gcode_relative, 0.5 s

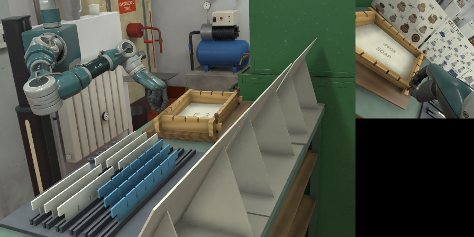R 484 -261 100, -2 -3 -100, 96 -28 -1, 4, tips 15 36 124, 24 53 124, 7 58 125, -10 43 56, -22 42 51. Base. Camera 719 -1637 551, -11 94 -34, 99 9 -7

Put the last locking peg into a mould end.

G91 G1 X0.1 Y0.2 Z-9.5 A0.0 B0.0 C0.0 S0.0
